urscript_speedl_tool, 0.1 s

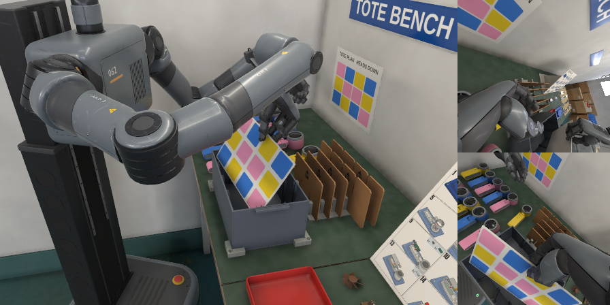R 89 391 755, -43 90 -7, 81 42 42, 0, tips 16 40 123, 24 53 125, 6 53 124, -14 43 56. L 197 376 1027, -36 3 -93, -78 -56 29, 24, tips 17 -27 124, 25 -67 125, 6 -67 125, -13 -40 66. Base. Camera 1403, 0 50 87, 100 1 0

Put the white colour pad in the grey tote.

speedl(in_tool([-0.014, 0.051, 0.118, 0.00, 0.00, 0.00]), a=5) # right
rq_move(255) # right
set_thumb([0.000, 0.000, 0.000]) # right
set_index([0.000, 0.000, 0.000]) # right
set_middle([0.000, 0.000, 0.000]) # right
set_ring([0.000, 0.000, 0.000]) # right
speedl(in_tool([0.000, 0.000, 0.000, 0.00, 0.00, 0.00]), a=5) # left
rq_move(193) # left
set_thumb([0.000, 0.000, 0.000]) # left
set_index([0.000, 0.000, 0.000]) # left
set_middle([0.000, 0.000, 0.000]) # left
set_ring([0.000, 0.000, 0.000]) # left
set_base([0.000, 0.000, 0.00])
